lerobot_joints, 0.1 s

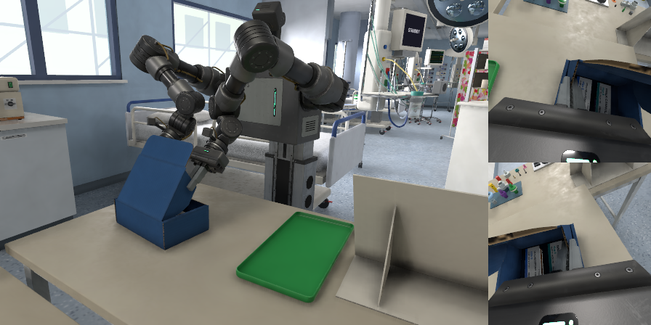R joints 111 3 -129 124 -74 -46 37, 561 -120 156, 77 0 -64, -3 -100 -3, 2. L joints 113 -3 -130 123 -73 -42 43, 556 100 154, 76 3 -65, 6 -100 3, 2. Torso joints 711. Base. Camera 1108 770 459, -73 -63 -27, -65 76 2
{"right_j1.pos": 111.2, "right_j2.pos": 3.2, "right_j3.pos": -128.6, "right_j4.pos": 124.1, "right_j5.pos": -73.7, "right_j6.pos": -45.9, "right_j7.pos": 36.7, "right_grip.pos": 2, "left_j1.pos": 113.0, "left_j2.pos": -3.0, "left_j3.pos": -130.5, "left_j4.pos": 122.5, "left_j5.pos": -73.1, "left_j6.pos": -42.0, "left_j7.pos": 42.7, "left_grip.pos": 2, "t1.pos": 710.6, "forward.pos": 0.0, "left.pos": 0.0, "turn_left.pos": 0.0}

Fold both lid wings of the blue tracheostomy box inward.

{"right_j1.pos": 111.1, "right_j2.pos": 3.3, "right_j3.pos": -128.6, "right_j4.pos": 124.0, "right_j5.pos": -73.6, "right_j6.pos": -45.9, "right_j7.pos": 36.5, "right_grip.pos": 17, "left_j1.pos": 113.0, "left_j2.pos": -3.2, "left_j3.pos": -130.5, "left_j4.pos": 122.4, "left_j5.pos": -73.3, "left_j6.pos": -41.9, "left_j7.pos": 42.9, "left_grip.pos": 0, "t1.pos": 710.5, "forward.pos": 0.0, "left.pos": 0.0, "turn_left.pos": 0.0}
